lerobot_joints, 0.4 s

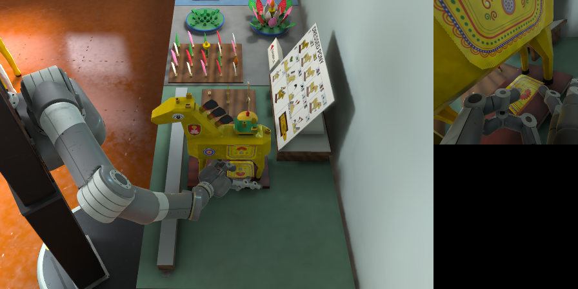R joints 95 87 35 107 54 40 -69, 515 -240 58, 86 39 -33, 24 -88 -41, 43, tips 0 15 157, 30 126 156, 0 80 178, -30 -25 119. Torso joints 824. Base. Camera -23 -949 1266, 35 52 -78, 82 -57 -1
{"j1.pos": 94.9, "j2.pos": 87.0, "j3.pos": 35.0, "j4.pos": 106.9, "j5.pos": 53.8, "j6.pos": 39.6, "j7.pos": -69.5, "grip.pos": 28, "thumb_x.pos": 0.0, "thumb_y.pos": 14.6, "thumb_z.pos": 157.3, "index_x.pos": 30.3, "index_y.pos": 125.8, "index_z.pos": 155.9, "middle_x.pos": 0.0, "middle_y.pos": 80.5, "middle_z.pos": 178.2, "ring_x.pos": -30.3, "ring_y.pos": -25.4, "ring_z.pos": 119.3, "t1.pos": 823.8, "forward.pos": 0.0, "left.pos": 0.0, "turn_left.pos": 0.0}

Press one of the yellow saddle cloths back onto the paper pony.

{"j1.pos": 94.7, "j2.pos": 87.3, "j3.pos": 35.2, "j4.pos": 107.0, "j5.pos": 54.2, "j6.pos": 39.2, "j7.pos": -69.7, "grip.pos": 28, "thumb_x.pos": 0.0, "thumb_y.pos": 14.4, "thumb_z.pos": 157.2, "index_x.pos": 30.3, "index_y.pos": 128.2, "index_z.pos": 153.3, "middle_x.pos": 0.0, "middle_y.pos": 80.2, "middle_z.pos": 177.8, "ring_x.pos": -30.3, "ring_y.pos": -25.2, "ring_z.pos": 118.5, "t1.pos": 823.7, "forward.pos": 0.0, "left.pos": 0.0, "turn_left.pos": 0.0}
